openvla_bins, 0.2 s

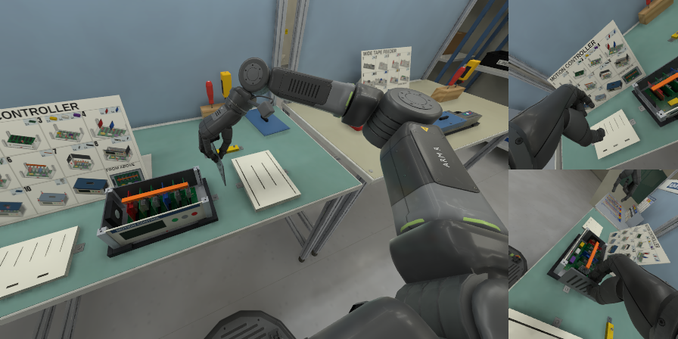R -102 -38 509, -9 72 69, -92 20 -33, 0, tips 15 41 124, 24 54 125, 7 54 124, -10 42 56, -22 42 51. L -480 35 277, -2 71 70, 40 65 -65, 30, tips 15 -15 124, 15 -78 126, 6 -44 74, -10 -40 66, -22 -38 59. Base. Camera 503, 2 -71 -70

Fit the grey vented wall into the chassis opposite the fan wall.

100 137 114 129 129 129 0 128 128 128 128 128 128 128 128 128 128 128 128 128 128 128 128 128 128 128 128 128 81 128 128 128 128 128 128 128 128 128 128 128 128 128 128 128 128 128 128
